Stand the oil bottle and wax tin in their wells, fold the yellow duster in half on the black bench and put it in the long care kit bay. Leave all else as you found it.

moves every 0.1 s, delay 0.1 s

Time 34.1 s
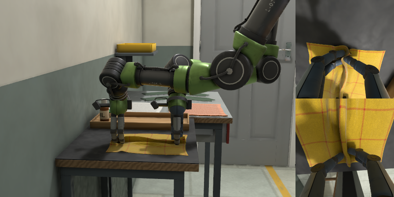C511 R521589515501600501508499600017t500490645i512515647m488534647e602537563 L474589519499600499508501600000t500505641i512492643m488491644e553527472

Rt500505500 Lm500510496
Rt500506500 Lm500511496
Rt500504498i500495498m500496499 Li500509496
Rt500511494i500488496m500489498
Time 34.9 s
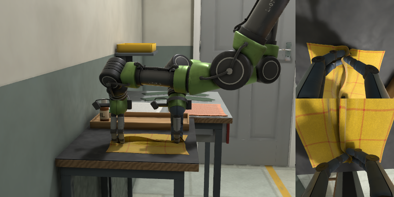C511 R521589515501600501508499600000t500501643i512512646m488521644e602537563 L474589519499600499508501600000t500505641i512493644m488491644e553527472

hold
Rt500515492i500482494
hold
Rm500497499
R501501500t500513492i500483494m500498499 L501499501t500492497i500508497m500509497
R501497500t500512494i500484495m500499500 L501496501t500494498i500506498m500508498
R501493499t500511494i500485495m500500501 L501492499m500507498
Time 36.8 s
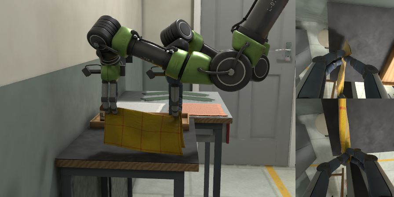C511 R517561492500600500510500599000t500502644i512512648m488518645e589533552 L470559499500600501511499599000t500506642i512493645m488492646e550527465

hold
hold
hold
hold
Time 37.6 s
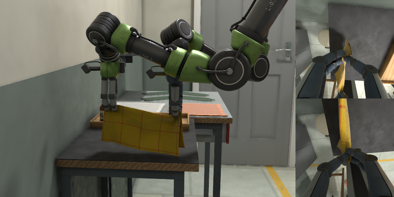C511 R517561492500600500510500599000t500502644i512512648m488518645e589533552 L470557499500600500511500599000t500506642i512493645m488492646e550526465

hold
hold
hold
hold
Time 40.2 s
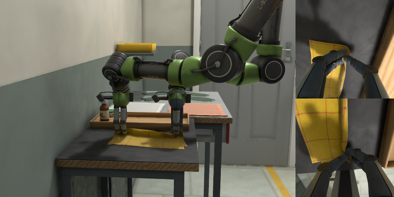C511 R521586529500600500511500599000t500502644i512512648m488518645e608537565 L475587537500600499512501599000t500506642i512493645m488492646e549523479

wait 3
R500499500 L500499499
R500499499
hold
hold
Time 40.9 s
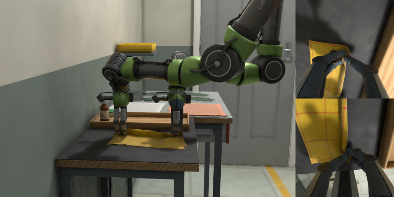C511 R521587529500600500511500599000t500502644i512512648m488518645e608537565 L475587537500600499512501599000t500506642i512493645m488492646e549523480

hold
R500499500t500508495 Lt500495498i500505498
R500498500t500500498i500492496m500501500 L500497500t500501500i500500499m500501499
R501493500t500484501i500504498m500504501 L500493500t500512502i500490501m500491500
R501488501t500478502i500513499m500506502 L501487500t500519503i500483501m500484501
R502483506t500473502i500515500 L501483501t500518503i500484502m500484502
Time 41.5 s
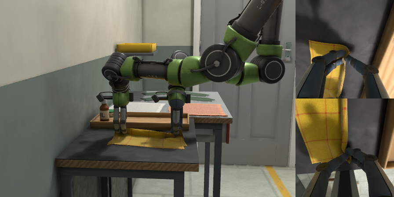C511 R521586529500600500511500599000t500498644i512511647m488519645e608537565 L474586537500600499512501599001t500508643i512491645m488491645e549523480

R502482511t500483501 L502482502m500490501
R502487510t500492500i500505500m500502500 L501487502
Ri500501500
R501498501
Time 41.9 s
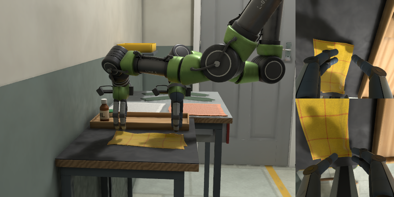C511 R522581532500600500511500599034t500474646i512525647m488524647e608537565 L474581537500600500512500599033t500526646i512476647m488476647e549523480

hold
hold
R500501494500501500500
R498503487
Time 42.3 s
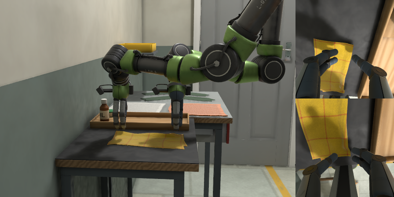C511 R522580532500600500511500599034t500474646i512525647m488525647e608537565 L474580538500600499512501599034t500526646i512475647m488475647e549523480

R495506475500502500500
R493509465500502500500
R493514465500502500500
R495517472500502500500
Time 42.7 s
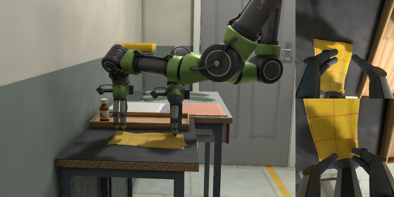C511 R520583524500600500513500599034t500474646i512525647m488525647e605537564 L474580538500600499512501599034t500526646i512475647m488475647e549523480

R498517484
R500514493
hold
R501503500
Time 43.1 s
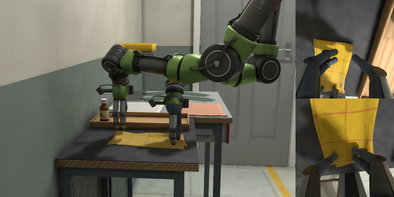C511 R519588518500600501515499599034t500474646i512525647m488525647e603537563 L474580538500600499512501599034t500526646i512475647m488475647e549523480

R502502503500499500500
R504501507500497500500
R505501511500495500500
R507501513500495500500t500501500 L501499500
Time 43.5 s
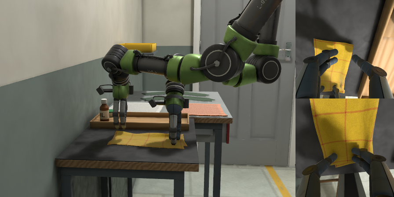C511 R519588519500600500513500599035t500473646i512525647m488524646e603537563 L474580537500600499512501599034t500526646i512475647m488475647e549523480

R507501513500495500500
R507501512501495500500t500502500
hold
R503500505
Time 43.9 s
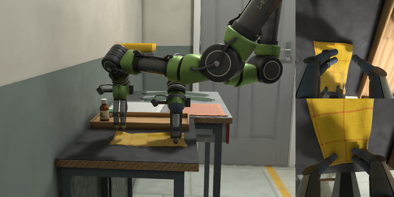C511 R521588523500600500507500600034t500473646i512525647m488524646e605537564 L474580538500600499512501599034t500526646i512475647m488475647e549523480

R502495502t500502499i500501500m500502501
R502488503
R503482514500502500500t500501500
R504481526500504500500t500499500
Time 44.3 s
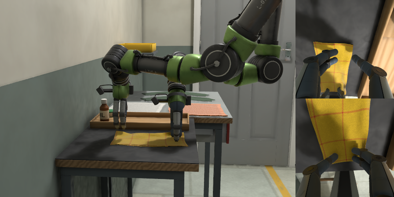C511 R521586524500600500507500600033t500475645i512525647m488525647e605537564 L474580538500600499512501599034t500526646i512475647m488475647e549523480

R504485530500504500500m500500499
R504491525500503500500t500499500
R503496515
hold
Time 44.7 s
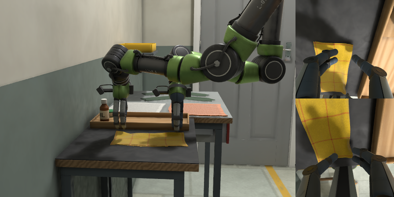C511 R522582533500600500511500599034t500474645i512525647m488525646e608537565 L475580538500600499512501599034t500526646i512475647m488475647e549523480

hold
hold
R501502500499501500500 L501503503498500500500
R501505501497501500500 L502507507496500501500
R501511503495500501500 L502514511494500501500
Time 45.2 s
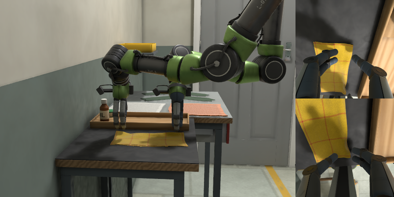C511 R522582534500600500511500599034t500474645i512525647m488525646e609537565 L474580538500600499511501599034t500526646i512475647m488475647e549523480

R501516503494500501500 L502519513493500501500
R501517502 L502519510
R501514501 L502515505
R501508500 L501508501
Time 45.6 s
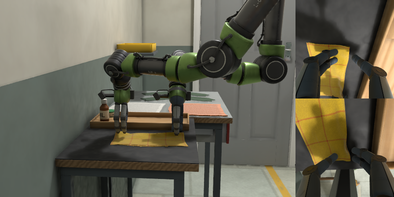C511 R522586535499600494512506599034t500474645i512525647m488525646e611537566 L475586542499600492511508599034t500526646i512475647m488475647e547521484

R501504499
hold
Ri500499500
hold
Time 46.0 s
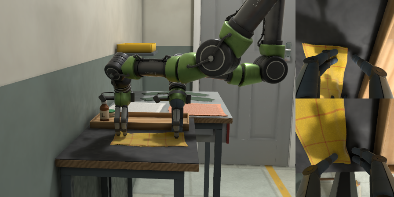C511 R522588535499600494512506599034t500474645i512526646m488525646e611537566 L475588542499600492511509599034t500526645i512475647m488475647e547520485

hold
Rt500504500i500496500m500496500 L501502499t500495500i500505500m500505500
R501501499
Rt500504500i500496500 Lt500495500i500505500m500505500
Rt500504500i500495500m500496500 L501502497499500500500t500495500i500505500m500505500
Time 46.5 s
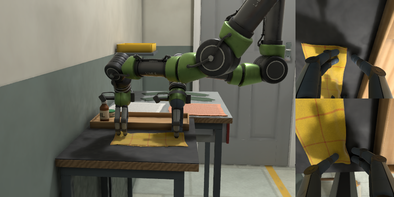C511 R522588535499600494512506599029t500477645i512525646m488522646e611537566 L475588543499600492512508599028t500524646i512479647m488479647e547520485

Rt500504500 Lt500495500i500505500m500505500
Rt500504500i500500501m500496500 Lt500494500i500506500m500505500
Rt500504500m500496500 Lt500494500i500506500m500505500
Rt500504500 L501502497t500494500i500506500m500505500
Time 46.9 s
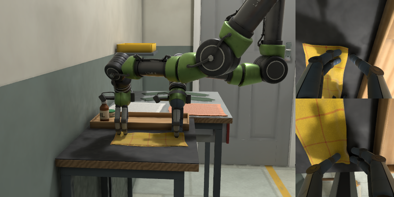C511 R522588535499600494512506599023t500482645i512525647m488518646e611537566 L475588543499600492512508599019t500520646i512485647m488485647e547520485

Rt500504501m500496501 Lt500494500i500506500m500505500
Rt500504501m500496501 Lt500493500i500506500m500505500
Rt500505500m500496500 Lt500493500i500506500m500506500
Rt500506500m500494500 Lt500493499i500506500m500506500
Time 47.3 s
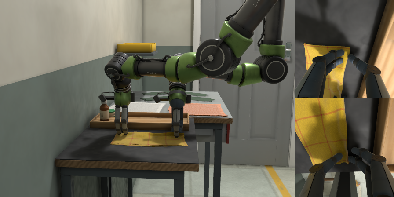C511 R522588535499600494512506599016t500486646i512525647m488514647e611537566 L475588542499600492511509599007t500515646i512491647m488490647e547520485

Rt500506500m500494500 Lt500493499i500506500m500506500
Rt500506500m500494500 Lt500493499i500506499m500506499
Rt500507499m500494499 Lt500494499i500505499m500506499
Rt500507499i500499500m500492499 Lt500494499
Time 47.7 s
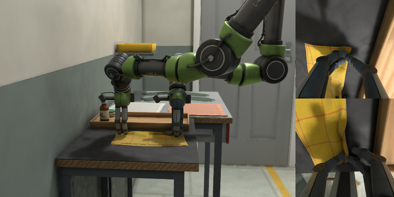C511 R522588535499600494512506599009t500492647i512526647m488511648e611537566 L475588542499600491511509599000t500509646i512496647m488496647e547520485

Rt500506499 Lt500494497i500506498m500505498
Rt500506497i500494499m500493497 Lt500488494i500510495m500510495
Rt500512493i500489497m500488494 Lt500484491i500514493m500514493
Rt500517491i500486496m500484493
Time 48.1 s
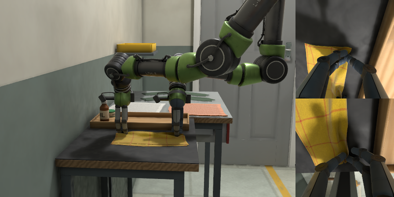C511 R522588535499600494512506599002t500496646i512522647m488509648e611537566 L475588542499600491511509599000t500506645i512499646m488497647e546520485

Rt500515492 Lt500485493
Lt500486493
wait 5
R501499499 L501500499t500489494i500508496m500510495
R501497499 L501498499t500502498i500494499m500496498
R501494499 L501493498t500519501i500477501m500485500
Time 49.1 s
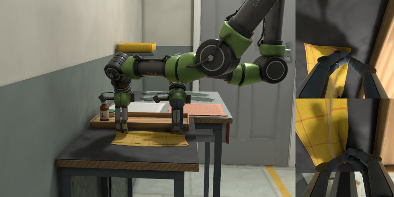C511 R522588535499600494512506599000t500499644i512514644m488509648e611537566 L475588542499600491512509599000t500506645i512500646m488497647e546520485

R501490499 L501488497t500521502i500472501m500478501
R501488500 L501484495t500522501i500476501m500476501
R501488500 L501483495t500513500i500486500
R500491500 L500487496m500491500
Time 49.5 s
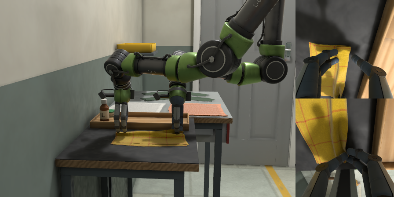C511 R522585535499600494512506599000t500499644i512513644m488509648e611537566 L475585541499600491512509599036t500528646i512473647m488475647e547521484

hold
hold
hold
hold
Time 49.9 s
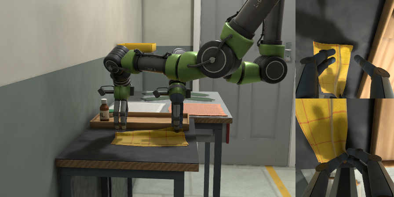C511 R522584535499600494512507599000t500499644i512513644m488509648e610537566 L475582540499600491511509599046t500532645i512469647m488470647e547521484

L502503501501500500500
L503507503502500500500
L504513504504500500500
L504515506505500500500
L504514504
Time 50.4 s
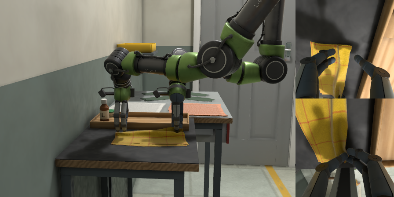C511 R522584535499600494512507599000t500499644i512513644m488509648e610537566 L475584541499600493512507599046t500532645i512469647m488470647e548521484

L502511502
hold
hold
L501501499
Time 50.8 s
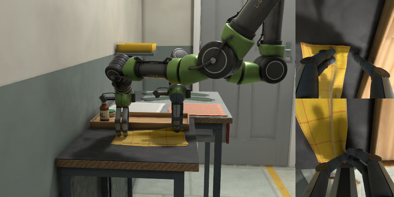C511 R522584535499600494512506599000t500499644i512513644m488509648e610537566 L476588543499600496511504599045t500532645i512469647m488470647e548521483

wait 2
L501501498t500496500i500505500m500505500
L501502496
L500502495t500495500i500505500m500505500
L501502494t500495500i500505500m500505500
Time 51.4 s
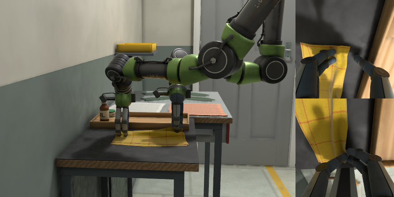C511 R522584535499600494512507599000t500499644i512513644m488509648e610537566 L476588543499600497511504599042t500531645i512471647m488473647e548521483

L501502494i500505500m500505500
L501502493t500495500i500505500m500505500
L501502493t500495500i500505500m500505500
L501502493t500495500i500505500m500505500
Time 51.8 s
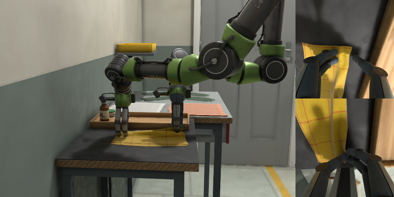C511 R522584535499600494512507599000t500499644i512513644m488509648e610537566 L475588541499600497511503599034t500527645i512476647m488478647e548522482

L500502494t500495500i500505500m500505500
L500502494t500495500i500505500m500505500
L500502493t500494500i500505500m500505500
L500502493t500494500i500505500m500505500
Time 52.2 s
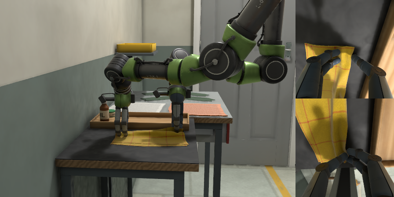C511 R522584535499600494512507599000t500499644i512513644m488509648e610537566 L475588540499600497511503599025t500525646i512481647m488483647e548522482

L501502493t500494500i500505500m500505500
L501502493t500493499i500505500m500505500
L501502494t500493499i500505500m500506500
L501502494t500493499i500505500m500506500
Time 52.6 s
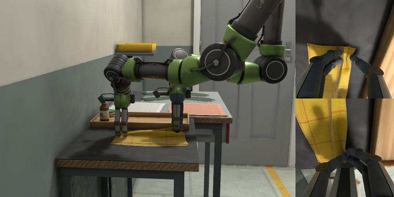C511 R522584535499600494512507599000t500499644i512513644m488509648e610537566 L475588538499600497511503599015t500520646i512487647m488489647e549523481

L501502496t500494500i500505500m500506500
Lt500494500i500505500m500506500
Lt500494500i500505500m500506500
Lt500494499i500505500m500503499
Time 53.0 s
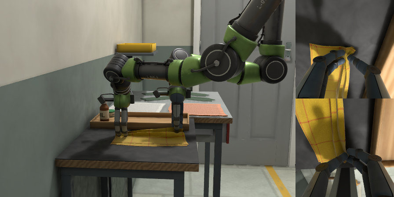C511 R522584535499600494512506599000t500499644i512513644m488509648e610537566 L475588537499600496511504599003t500514646i512493647m488495647e549523480

Lt500498499i500505500m500501499
Lt500497499i500501500m500503499
Lt500491496i500505497m500508497
R501499500i500497499 L501502499t500486494i500509496m500512495
R500495502t500512494m500485494 L501497501t500483493i500510495m500514494
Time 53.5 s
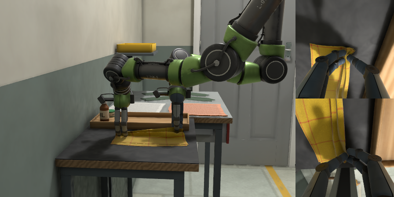C511 R522584535499600494512506599000t500499644i512513644m488509648e610537566 L475588537499600496511504599000t500513646i512496647m488495647e549523480

R499490505501502501500t500511494i500498499 L500490504501499501500t500485494m500512495
R497481510502503501500 L498478510501498502500
R496474514504505502500i500498500m500486494 L496467515502496504500i500508496m500510495
R495468520505506502500t500510495 L495459521502496504500t500487494
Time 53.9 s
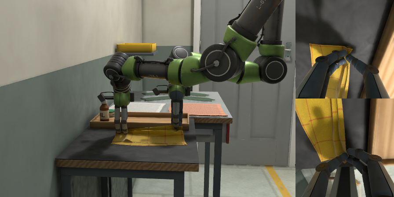C511 R522581537499600494513506599000t500499644i512514644m488509648e610537566 L475586538498600497511503599000t500511646i512497646m488498647e549523481

R496468526505508502500 L495458527503495505500
R498474535504508502500 L498467537502495505500
R501484543503508503500 L502479546501495505500
R505494549503507503500 L505491552501496505500
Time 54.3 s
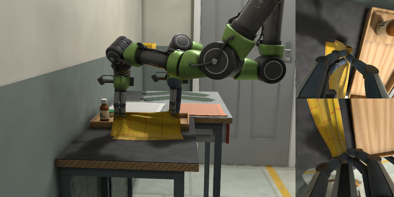C511 R520571545496600500521501598000t500499644i512514645m488509648e610537566 L473572547493600499505501600000t500511646i512497646m488498647e549522484

R507502551502506503500 L507499555501497505500
R507509549502505502500 L508508552501497505500
R507515546501504502500 L507513549501498504500
R506521542 L506519543500499504500
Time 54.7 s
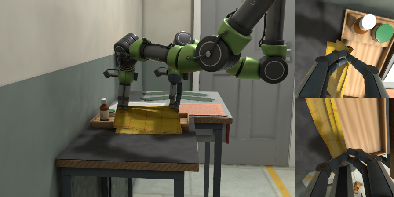C511 R521570563492600502529500596000t500499644i512514645m488509648e613537565 L474571566488599499501501600000t500511646i512497646m488498647e548517493

R506524538501502501500 L506521538
R505525535501501501500 L506523534500500503500
R505525532501501501500 L505522532
R504520526 L504518526501500502500
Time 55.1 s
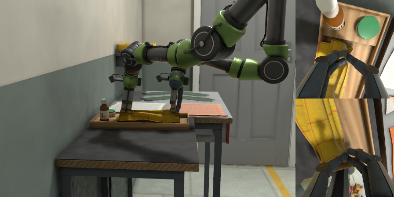C511 R523578577491600503531500595000t500499644i512514645m488509648e614537564 L476579580484599499500501600000t500511646i512497646m488498647e546510503

R503514518501501501500 L503512518
R502507509 L502507509
R502503503 L502502503
hold
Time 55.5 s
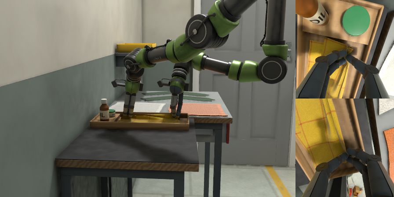C511 R524584584490599503532500595000t500499644i512514645m488509648e614537564 L477584588483599499500501600000t500511646i512497646m488498647e543502510

hold
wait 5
L501499498
hold
hold
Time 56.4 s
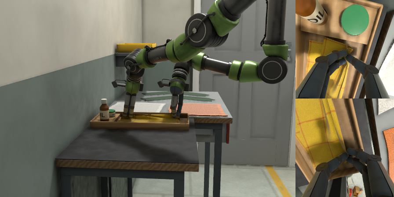C511 R524584585490599503532500595000t500499644i512514645m488509648e614537564 L477584588483599499500500600000t500511646i512497646m488498647e543502510

Ri500498499 L501498498i500507497m500509496
R501497499t500502498i500501500m500493496 L501497498t500494496i500501498m500502497
R501493499t500488500i500506501m500505498 L501492498t500505499i500489500m500489500
R501486499501500501500t500479501i500509502m500513499 L501486499500500501500t500512500i500482501m500481500
R503474498502501504500t500477502m500515500 L503474498500500505500t500514501i500482501m500480501
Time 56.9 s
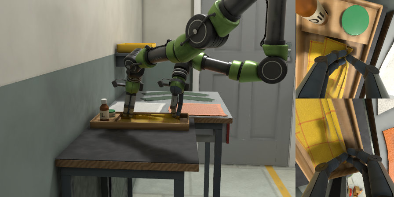C511 R524584585490599503532500595000t500497644i512515645m488509647e614537564 L477584588483598499500501600000t500511644i512494645m488495646e543503510

R506464497503502508500t500485501m500511500 L506464498500500509500m500487501
R509460495504503512500t500494500m500505500 L510460495500500512500t500504500i500495500m500495500
R510462494505503514500m500501500 L511461495500499514500t500501500
R509470495504503512500 L510470495500499513500
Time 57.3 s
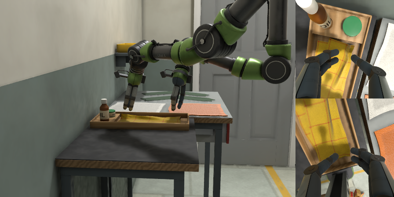C511 R525573584483598507534500594030t500476645i512522647m488523646e618537562 L478573588475597500500500600030t500524645i512477646m488477647e549511505

R506479497503502508500 L507479497500500510500
R503489498502501504500 L503489498
R501496499501501502500
R500499499
